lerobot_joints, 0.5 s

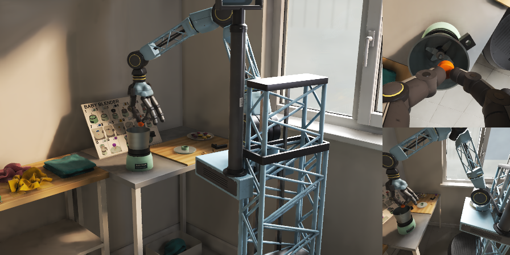R joints 8 23 44 105 -19 60 -169, 594 278 250, -1 -1 -100, -83 -55 1, 4, tips 0 -13 176, 30 99 175, 0 15 179, -30 95 175. Torso joints 441. Base. Camera -1301 1128 776, 83 -49 -27, -51 -86 0
{"j1.pos": 7.5, "j2.pos": 23.1, "j3.pos": 44.2, "j4.pos": 105.1, "j5.pos": -18.8, "j6.pos": 59.9, "j7.pos": -169.4, "grip.pos": 3, "thumb_x.pos": 0.0, "thumb_y.pos": -12.8, "thumb_z.pos": 175.9, "index_x.pos": 30.3, "index_y.pos": 99.2, "index_z.pos": 175.1, "middle_x.pos": 0.0, "middle_y.pos": 14.7, "middle_z.pos": 178.9, "ring_x.pos": -30.3, "ring_y.pos": 95.5, "ring_z.pos": 175.2, "t1.pos": 441.3, "forward.pos": 0.0, "left.pos": 0.0, "turn_left.pos": 0.0}

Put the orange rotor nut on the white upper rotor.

{"j1.pos": 7.4, "j2.pos": 25.3, "j3.pos": 46.1, "j4.pos": 104.8, "j5.pos": -21.3, "j6.pos": 59.0, "j7.pos": -169.3, "grip.pos": 0, "thumb_x.pos": 0.0, "thumb_y.pos": 0.6, "thumb_z.pos": 170.2, "index_x.pos": 30.3, "index_y.pos": 99.0, "index_z.pos": 175.2, "middle_x.pos": 0.0, "middle_y.pos": -7.7, "middle_z.pos": 168.8, "ring_x.pos": -30.3, "ring_y.pos": 95.2, "ring_z.pos": 175.4, "t1.pos": 441.1, "forward.pos": 0.0, "left.pos": 0.0, "turn_left.pos": 0.0}
